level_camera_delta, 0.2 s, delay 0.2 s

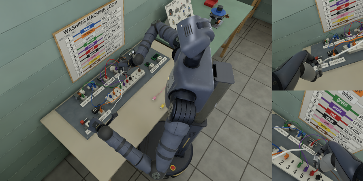R -80 1033 892, -11 99 -6, -81 -6 58, 5, tips 15 33 124, 15 61 126, 7 45 62, -10 43 56, -22 42 51. L -193 1036 488, 8 95 31, 85 10 -52, 6, tips 15 -32 125, 16 -60 126, 7 -45 63, -10 -43 56, -22 -42 51. Base. Camera 1194, 2 81 58, 100 -3 0

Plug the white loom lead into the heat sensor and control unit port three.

R502516461488504505495t501509497i501491498m500500501r500500500l501499500 L437514514514507483494t501489497i502511497m500500500r500500500l501501500 B500500500
